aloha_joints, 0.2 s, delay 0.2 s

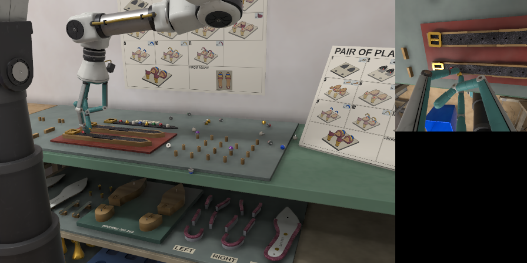R joints 61 19 -100 113 55 -73 -141, 390 116 53, 0 19 -98, -51 -84 -16, 33, tips 0 -12 199, -38 -22 123, -12 7 200. Torso joints 511. Base. Camera -456 -575 361, 88 37 -30, 38 -93 -3
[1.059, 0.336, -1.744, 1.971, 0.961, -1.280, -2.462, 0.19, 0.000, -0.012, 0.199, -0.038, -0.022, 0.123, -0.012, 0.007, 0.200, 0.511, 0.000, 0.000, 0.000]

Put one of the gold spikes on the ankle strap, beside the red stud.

[0.767, 0.660, -1.557, 2.008, 0.961, -0.666, -2.412, 0.10, 0.000, -0.008, 0.198, -0.038, -0.022, 0.123, -0.008, 0.001, 0.198, 0.511, 0.000, 0.000, 0.000]
